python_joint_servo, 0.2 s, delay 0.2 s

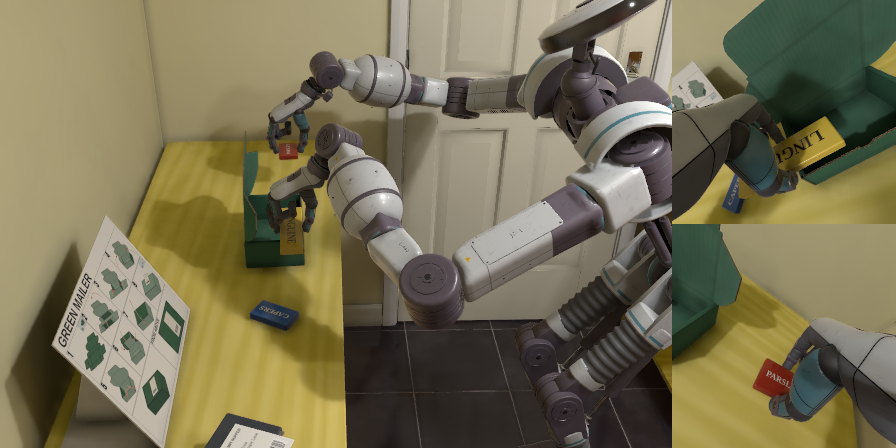R joints 64 60 -19 98 56 -74 17, 774 -511 922, 1 0 -100, 100 -1 1, 31, tips 21 22 153, 22 91 155, 9 56 79. L joints 96 19 -66 101 34 -96 66, 771 -79 921, -1 0 -100, -100 0 1, 29, tips 21 -25 153, 22 -94 155, 8 -55 79. Torso joints 393. Base. Camera 765 1513 1902, -5 -85 -52, -100 7 -1
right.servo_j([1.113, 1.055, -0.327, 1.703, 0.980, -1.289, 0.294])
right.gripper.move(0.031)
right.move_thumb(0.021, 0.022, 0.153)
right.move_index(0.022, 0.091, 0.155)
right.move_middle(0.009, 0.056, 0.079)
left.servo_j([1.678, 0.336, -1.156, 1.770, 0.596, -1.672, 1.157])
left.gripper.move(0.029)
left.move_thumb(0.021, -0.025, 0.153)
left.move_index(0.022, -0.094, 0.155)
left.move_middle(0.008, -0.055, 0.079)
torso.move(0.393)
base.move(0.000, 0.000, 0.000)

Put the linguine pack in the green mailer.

right.servo_j([1.104, 1.064, -0.321, 1.721, 0.990, -1.292, 0.302])
right.gripper.move(0.016)
right.move_thumb(0.022, 0.037, 0.151)
right.move_index(0.024, 0.076, 0.152)
right.move_middle(0.009, 0.055, 0.079)
left.servo_j([1.716, 0.142, -1.202, 1.607, 0.553, -1.675, 1.201])
left.gripper.move(0.014)
left.move_thumb(0.022, -0.039, 0.150)
left.move_index(0.024, -0.079, 0.152)
torso.move(0.392)
